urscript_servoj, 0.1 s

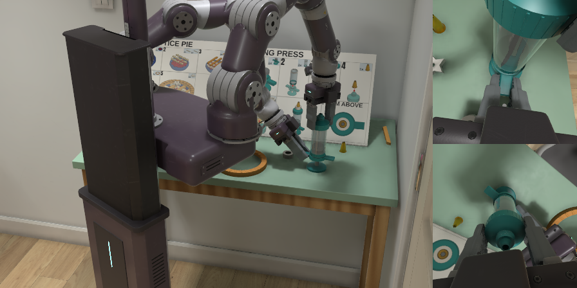R joints -3 27 30 91 1 33 109, 455 -165 954, -1 1 -100, -96 28 1, 55. L joints -29 58 20 95 -44 -37 6, 437 -125 841, 26 -62 -74, -92 -38 0, 17. Torso joints 767. Base. Camera -810 -999 1679, 62 63 -47, 70 -71 -2
servoj([-0.0602, 0.4658, 0.5298, 1.5868, 0.0098, 0.5711, 1.9073]) # right
rq_move(107) # right
servoj([-0.5037, 1.0125, 0.3577, 1.6558, -0.7638, -0.6517, 0.1125]) # left
rq_move(209) # left
set_torso([0.767])
set_base([0.000, 0.000, 0.0000])

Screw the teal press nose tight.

servoj([-0.0603, 0.4685, 0.5288, 1.5848, 0.0075, 0.5731, 2.3459]) # right
rq_move(114) # right
servoj([-0.5031, 1.0129, 0.3589, 1.6556, -0.7620, -0.6535, 0.1109]) # left
rq_move(254) # left
set_base([0.000, 0.000, 0.0002])
